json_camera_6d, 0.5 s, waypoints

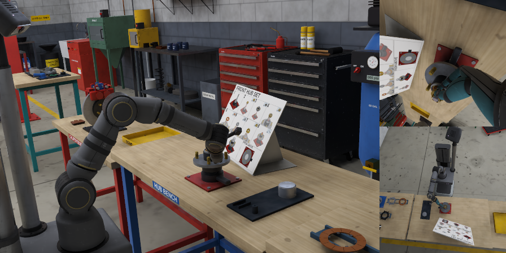R 91 76 1526, -7 -28 96, 6 96 29, 0, tips 14 32 105, 14 46 106, 5 37 53. Base. Camera 639, -7 -96 -28
{"arm": {"position": [0.091, 0.076, 1.526], "rotation": [0.996, -0.076, 0.049, 0.058, 0.956, 0.289], "gripper": 0.000, "thumb": [0.014, 0.032, 0.105], "index": [0.014, 0.046, 0.106], "middle": [0.005, 0.037, 0.053]}, "base": [0.000, 0.000, 0.000]}

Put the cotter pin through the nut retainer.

{"arm": {"position": [0.091, 0.076, 1.526], "rotation": [0.996, -0.076, 0.049, 0.058, 0.956, 0.288], "gripper": 0.005, "thumb": [0.013, 0.027, 0.105], "index": [0.012, 0.053, 0.106], "middle": [0.005, 0.037, 0.059]}, "base": [0.000, 0.000, 0.000]}
